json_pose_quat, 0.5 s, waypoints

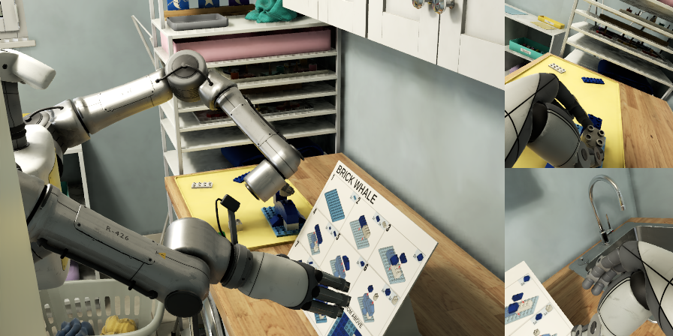R 537 -515 244, 67 47 -57, 57 -82 0, 49, tips 13 18 134, 25 83 135, 7 84 136, -11 84 131. L 684 173 111, 72 40 -57, 48 -88 0, 14, tips 15 -30 134, 16 -72 135, 7 -48 67, -11 -47 60. Base. Camera 220 -1362 796, 22 90 -36, 97 -25 -4
{"right": {"position": [0.537, -0.515, 0.244], "rotation": [0.138, -0.846, -0.267, -0.441], "gripper": 0.049, "thumb": [0.013, 0.018, 0.134], "index": [0.025, 0.083, 0.135], "middle": [0.007, 0.084, 0.136], "ring": [-0.011, 0.084, 0.131]}, "left": {"position": [0.684, 0.173, 0.111], "rotation": [0.116, -0.859, -0.220, -0.447], "gripper": 0.014, "thumb": [0.015, -0.030, 0.134], "index": [0.016, -0.072, 0.135], "middle": [0.007, -0.048, 0.067], "ring": [-0.011, -0.047, 0.060]}, "base": [0.000, 0.000, 0.000]}

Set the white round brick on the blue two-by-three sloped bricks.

{"right": {"position": [0.537, -0.514, 0.244], "middle": [0.007, 0.084, 0.135], "ring": [-0.011, 0.085, 0.131]}, "left": {"position": [0.687, 0.163, 0.098], "rotation": [0.113, -0.860, -0.216, -0.447], "gripper": 0.000, "thumb": [0.016, -0.046, 0.129], "index": [0.018, -0.055, 0.130], "middle": [0.007, -0.048, 0.068], "ring": [-0.011, -0.046, 0.060]}}
